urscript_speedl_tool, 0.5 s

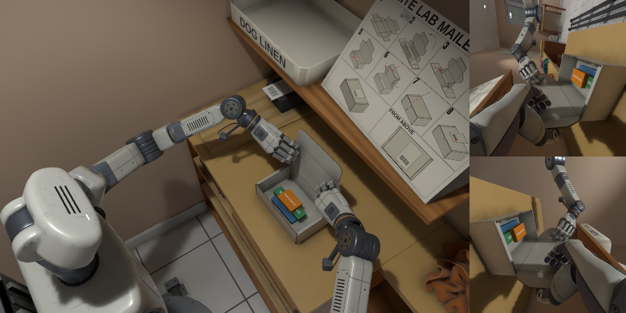R 208 935 497, 38 70 60, -72 -19 67, 52, tips 14 9 123, 21 76 125, 4 77 126, -12 77 122, -28 80 109. L 92 937 681, 71 70 9, -30 18 94, 49, tips 15 -12 125, 21 -77 125, 4 -77 125, -12 -77 121, -28 -81 110. Base. Camera 1894, -6 81 58, 100 8 0

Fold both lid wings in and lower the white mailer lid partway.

speedl(in_tool([0.012, 0.012, -0.001, 0.37, -0.07, 0.21]), a=5) # right
rq_move(255) # right
set_thumb([0.007, 0.079, -0.015]) # right
set_index([-0.001, -0.039, -0.008]) # right
set_middle([0.000, -0.021, -0.006]) # right
set_ring([0.000, -0.010, 0.000]) # right
set_little([0.000, -0.012, 0.000]) # right
speedl(in_tool([0.012, -0.011, -0.001, -0.38, -0.06, -0.20]), a=5) # left
rq_move(255) # left
set_thumb([0.005, -0.078, -0.023]) # left
set_index([-0.001, 0.042, -0.009]) # left
set_middle([0.000, 0.028, -0.006]) # left
set_ring([0.000, 0.011, 0.000]) # left
set_little([0.001, 0.016, 0.000]) # left
set_base([0.000, 0.000, 0.000])
